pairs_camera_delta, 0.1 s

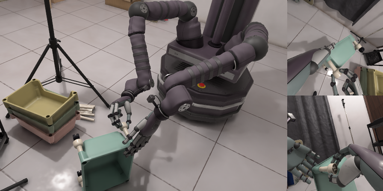R -85 126 970, 13 90 -42, -72 -20 -66, 27, tips 14 22 139, 24 64 140, 6 65 140, -9 37 57, -23 36 52. L -66 110 936, -75 -2 66, 17 -97 16, 33, tips 62 -118 82, 27 -161 108, 4 -171 116, -18 -163 109, -41 -136 96. Camera 1024, 11 -77 -63

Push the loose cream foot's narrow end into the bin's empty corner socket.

R: position x=+5 y=+3 z=-3 rotation rx=+0.0 ry=-0.1 rz=-0.2 grip=-15 thumb thumb_x=+4 thumb_y=+25 thumb_z=-7 index index_x=-2 index_y=-12 index_z=-4 middle middle_x=+0 middle_y=-12 middle_z=-5 ring ring_x=+0 ring_y=+0 ring_z=+0 little little_x=+0 little_y=-1 little_z=+1 | L: position x=-4 y=-5 z=+5 rotation rx=+0.5 ry=+0.3 rz=+0.7 grip=-1 thumb thumb_x=+0 thumb_y=+0 thumb_z=+0 index index_x=+0 index_y=+2 index_z=+2 middle middle_x=+0 middle_y=+1 middle_z=+1 ring ring_x=-1 ring_y=+1 ring_z=+3 little little_x=+0 little_y=+0 little_z=+0
